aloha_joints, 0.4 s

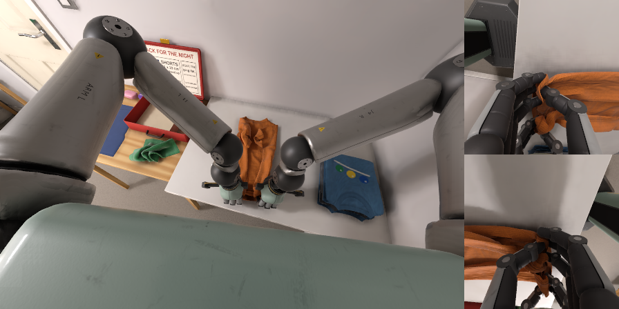R joints 97 23 -126 136 -57 -22 14, 311 -94 33, 5 9 -99, -100 -2 -5, 0, tips 0 -3 141, 23 2 143, 0 15 147, -23 3 143. L joints 98 9 -123 130 -55 -19 26, 308 20 36, 6 -11 -99, 100 3 5, 0, tips 0 4 142, 23 -3 143, 0 -14 148, -23 -3 144. Torso joints 740. Base. Camera 122 7 650, 50 6 -86, 12 -99 0
[1.712, 0.153, -2.145, 2.276, -0.968, -0.337, 0.449, 0.00, 0.000, 0.004, 0.142, 0.023, -0.003, 0.143, 0.000, -0.014, 0.148, -0.023, -0.003, 0.144, 1.697, 0.399, -2.191, 2.369, -0.991, -0.384, 0.236, 0.00, 0.000, -0.003, 0.141, 0.023, 0.002, 0.143, 0.000, 0.015, 0.147, -0.023, 0.003, 0.143, 0.740, 0.000, 0.000, 0.000]

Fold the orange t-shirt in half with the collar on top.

[1.820, 0.227, -2.063, 2.302, -0.999, -0.186, 0.421, 0.00, 0.000, 0.000, 0.141, 0.023, -0.008, 0.145, 0.000, -0.003, 0.144, -0.023, -0.004, 0.144, 1.810, 0.455, -2.118, 2.388, -1.032, -0.225, 0.240, 0.00, 0.000, 0.010, 0.133, 0.023, 0.001, 0.142, 0.000, -0.002, 0.141, -0.023, -0.001, 0.142, 0.740, 0.000, 0.000, 0.000]
